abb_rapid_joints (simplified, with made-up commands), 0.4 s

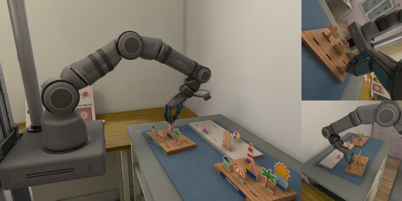R joints -14 52 -4 67 10 103 172, 443 103 67, -11 17 -98, -97 -24 7, 0, tips 13 33 105, 19 44 105, 3 45 105. Torso joints 534. Base. Camera 198 -697 396, 19 94 -28, 98 -21 -4
MoveAbsJ [-14.3,52.2,-3.9,66.9,10.3,102.7,171.8], v10, fine, tool0;
g_MoveTo 0.0;
Set_thumb [12.8,33.4,104.7];
Set_index [18.5,44.4,105.2];
Set_middle [3.4,44.5,105.4];
Set_torso [533.7];
Set_base [0.0,0.0,0.0];

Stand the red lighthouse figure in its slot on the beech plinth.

MoveAbsJ [-14.3,52.1,-3.9,67.2,10.2,102.6,171.8], v10, fine, tool0;
g_MoveTo 2.5;
Set_thumb [12.6,30.4,105.1];
Set_index [18.5,47.0,105.7];
Set_middle [3.3,46.9,105.8];
Set_base [-0.1,0.0,0.0];
